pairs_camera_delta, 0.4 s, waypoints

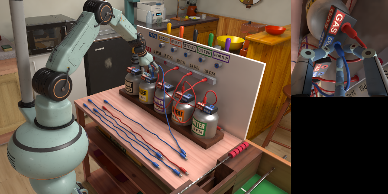R 41 -155 1565, 38 67 64, 73 -64 24, 28, tips 0 -23 147, 19 8 146, -20 13 147. Base. Camera 844, 3 -88 -47

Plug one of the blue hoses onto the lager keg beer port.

position x=+4 y=-11 z=-1 rotation rx=-4.3 ry=-0.9 rz=+9.7 grip=+1 thumb thumb_x=+0 thumb_y=+1 thumb_z=-1 index index_x=+0 index_y=+6 index_z=+0 middle middle_x=-1 middle_y=-1 middle_z=+0 | base forward=+0 left=+0 turn_left=+0.0
